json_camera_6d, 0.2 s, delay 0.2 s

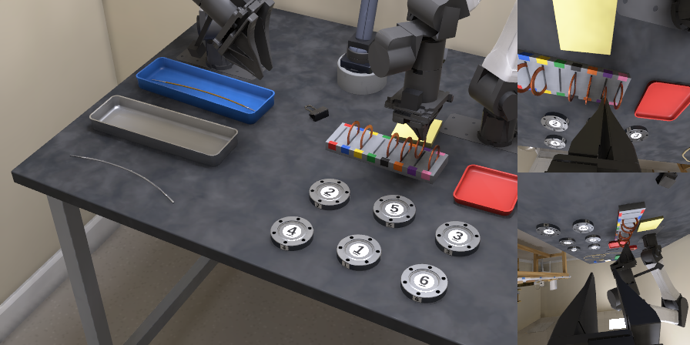R 5 -177 1459, 73 68 2, 48 -54 70, 30. L 285 -67 1478, -3 86 51, 86 28 -43, 1. Camera 957, -5 -78 -63
{"right": {"position": [0.005, -0.177, 1.459], "rotation": [-0.481, 0.502, 0.718, 0.478, -0.536, 0.696], "gripper": 0.030}, "left": {"position": [0.285, -0.067, 1.478], "rotation": [0.515, -0.423, 0.746, 0.857, 0.280, -0.433], "gripper": 0.001}}

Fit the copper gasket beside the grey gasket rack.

{"right": {"position": [0.005, -0.177, 1.459], "rotation": [-0.481, 0.503, 0.718, 0.478, -0.536, 0.696], "gripper": 0.030}, "left": {"position": [0.286, -0.064, 1.482], "rotation": [0.499, -0.452, 0.739, 0.867, 0.257, -0.428], "gripper": 0.000}}
